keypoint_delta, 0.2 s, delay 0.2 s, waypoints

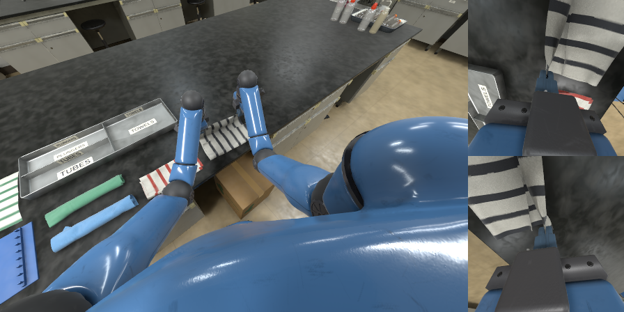R 32 583 612, -9 97 24, -51 -25 82, 3. L -162 583 492, -8 97 24, 51 25 -83, 2. Base. Head -21 59. Camera 1446, 0 86 51, 100 0 0

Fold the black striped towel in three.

R533521451492498512496498504 L534521451490498512494498504 B500500500
